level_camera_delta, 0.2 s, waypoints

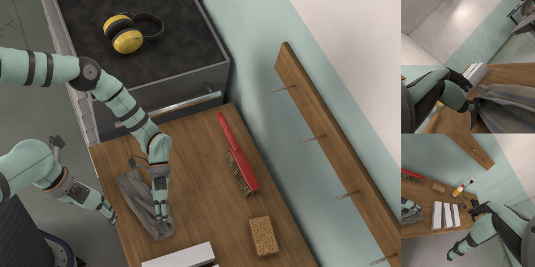R -161 1030 392, 0 100 0, 92 0 -38, 81, tips 13 -10 103, 18 89 104, 3 90 105. L -21 1379 516, 8 88 -47, -15 48 87, 31, tips 13 -18 105, 17 -61 106, 3 -61 105. Camera 2244, 6 87 50, 100 -7 0

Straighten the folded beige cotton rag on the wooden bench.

R500500500500500500500 L500503503499499500485t500492500i500510500m500507500
